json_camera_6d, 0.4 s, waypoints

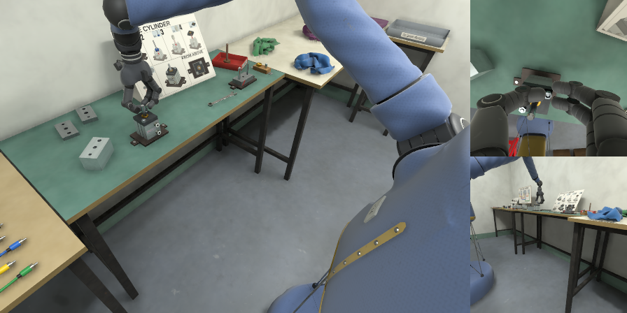R -330 -176 923, -4 72 69, 51 -58 63, 9, tips 0 -16 159, 15 15 160, -15 16 160. Base. Camera 1420, 4 -72 -69
{"arm": {"position": [-0.330, -0.176, 0.923], "rotation": [-0.860, -0.378, 0.342, 0.508, -0.582, 0.635], "gripper": 0.009, "thumb": [0.000, -0.016, 0.159], "index": [0.015, 0.015, 0.160], "middle": [-0.015, 0.016, 0.160]}, "base": [0.000, 0.000, 0.000]}

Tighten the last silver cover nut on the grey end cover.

{"arm": {"position": [-0.330, -0.174, 0.922], "rotation": [-0.977, -0.174, 0.119, 0.207, -0.674, 0.709], "gripper": 0.004, "thumb": [0.000, -0.016, 0.158], "index": [0.015, 0.008, 0.160], "middle": [-0.015, 0.013, 0.160]}, "base": [0.000, 0.000, 0.000]}
